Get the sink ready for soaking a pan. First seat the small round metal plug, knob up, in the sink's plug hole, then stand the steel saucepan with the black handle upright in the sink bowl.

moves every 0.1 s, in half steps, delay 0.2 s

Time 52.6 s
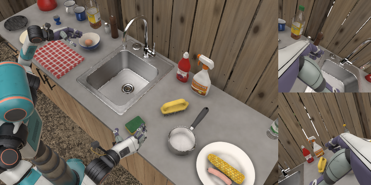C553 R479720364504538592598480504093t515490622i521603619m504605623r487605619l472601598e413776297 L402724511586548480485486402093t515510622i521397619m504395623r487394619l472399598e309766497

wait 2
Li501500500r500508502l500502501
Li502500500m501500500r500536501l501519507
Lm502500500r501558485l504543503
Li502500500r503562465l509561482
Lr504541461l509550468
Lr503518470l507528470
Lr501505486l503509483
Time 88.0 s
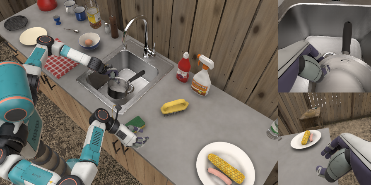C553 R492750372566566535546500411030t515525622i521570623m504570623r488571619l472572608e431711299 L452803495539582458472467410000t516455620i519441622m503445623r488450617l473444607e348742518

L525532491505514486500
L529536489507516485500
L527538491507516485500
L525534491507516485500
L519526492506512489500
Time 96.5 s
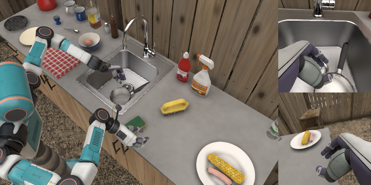C553 R492750372566566535546500411030t515525622i521570623m504570623r488571619l472572608e431711299 L458791493545577455451480415026t515473622i521432623m504431623r488432619l472430608e348723519

L437434545509482482500e419444480
L435442545510482480500
L440450542509484482500
L450460535508486486500
L464468527506488489500
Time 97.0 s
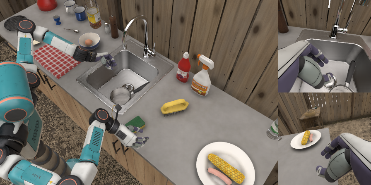C553 R492750372566566535546500411030t515525622i521570623m504570623r488571619l472572608e431711299 L445773504562572468461493408026t515473622i521432623m504431623r488432619l472430608e330710515

L475478519503492492500
L488490509
hold
L500500500
hold
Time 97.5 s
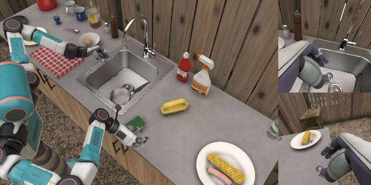C553 R492750372566566535546500411030t515525622i521570623m504570623r488571619l472572608e431711299 L436765511571567478470500405026t515473622i521432623m504431623r488432619l472430608e319706511

hold
hold
R498498499
hold
R502500501
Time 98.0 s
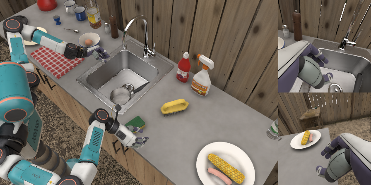C553 R491749371566566535546500411030t515525622i521570623m504570623r488571619l472572608e431711299 L436765511571567477469500405026t515473622i521432623m504431623r488432619l472430608e319706511

hold
hold
R500500500
hold
hold
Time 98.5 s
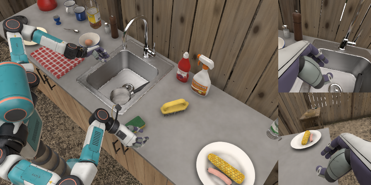C553 R492750372566566535546500411030t515525622i521570623m504570623r488571619l472572608e431711299 L436765511571567478470500405026t515473622i521432623m504431623r488432619l472430608e319706511

hold
hold
hold
hold
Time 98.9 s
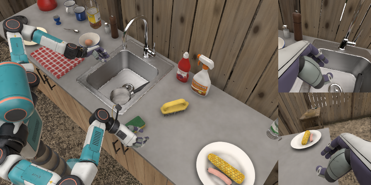C553 R492750372566566535546500411030t515525622i521570623m504570623r488571619l472572608e431712300 L436765511571567478470500405026t515473622i521432623m504431623r488432619l472430608e319706511

hold
hold
hold
hold
hold
hold
hold
hold
hold
L498498499
hold
hold
L501500498
R498498499
hold
hold
hold
hold
hold
hold
hold
hold
hold
hold
hold
hold
hold
R497498500
L497498500
R502500501
R502500501 L500500500
hold
hold
hold
L500498500
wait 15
R500500497
hold
hold
hold
hold
L496500502
hold
hold
hold
hold
hold
hold
hold
hold
hold
R497498500
L498498499
R502500501 L500500500
hold
hold
R500498500
hold
hold
L501498498
hold
hold
hold
hold
hold
hold
hold
hold
hold
hold
hold
L497500500
L501500498
hold
hold
L500500500
hold
hold
L497498500
hold
hold
hold
hold
hold
hold
hold
hold
L497498500
hold
hold
hold
hold
hold
hold
hold
R498500499
hold
hold
hold
hold
hold
R500498500
hold
hold
hold
hold
hold
hold
hold
hold
R500500497 L501500498
hold
hold
L500498500
hold
L497500500
done
